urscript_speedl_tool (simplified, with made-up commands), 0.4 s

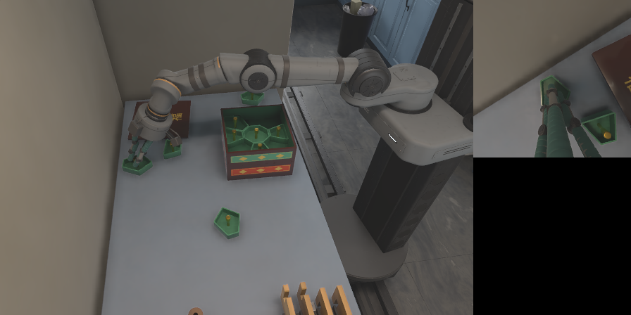R -317 820 769, -46 89 -5, -30 -10 95, 15. Base. Camera 856, 0 73 69, 100 0 0

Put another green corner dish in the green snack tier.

speedl(in_tool([0.015, -0.020, -0.071, 0.01, -0.01, -0.02]), a=5)
rq_move(236)
set_base([0.000, 0.000, 0.000])
